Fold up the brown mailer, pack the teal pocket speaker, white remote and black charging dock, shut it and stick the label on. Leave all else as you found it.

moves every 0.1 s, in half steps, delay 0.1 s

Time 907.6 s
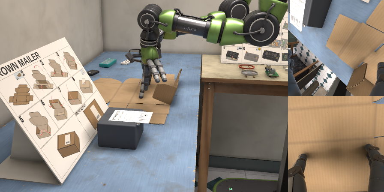C521 R499611562482598503512499599126t500419642i512578645m488582642e593536593 L506590506514589456471546584126t500603627i512399629m488399629e587538496

L479488471493452501500
L475494471493450501500
L471506473494450499500
L466514475493452496500
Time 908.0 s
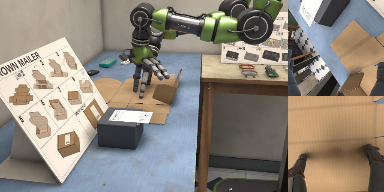C521 R499611562482598503512499599126t500419642i512578645m488582642e593537593 L502589501526587459449549571126t500603627i512399629m488399629e581536495

L463518476494452494500
L459526476494452494500
L455538474494454494500
L460546477496462495500
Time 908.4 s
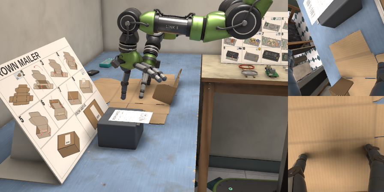C521 R499611562482598503512499599126t500419642i512578645m488582642e593537593 L496593497540585465434553553126t500603627i512399629m488399629e571532495

L474542484
L490536493
L498532499
L502526505
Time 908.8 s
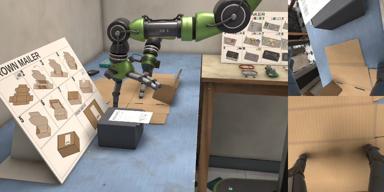C521 R499611562482598503512499599126t500419642i512578645m488582642e593537593 L493600495545584468430555545126t500603627i512399629m488399629e565529495

L503518520500500500500
L502510526
L504506522
L505506516
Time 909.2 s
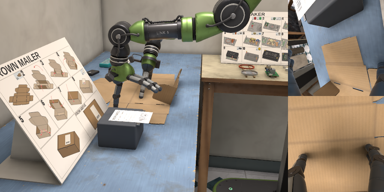C521 R499611562482598503512499599126t500419642i512578645m488582642e593536593 L493601498544584468429554545126t500602627i512399629m488399629e565528496

Lt500501499
hold
Lt500502498
hold
L504504505t500503497
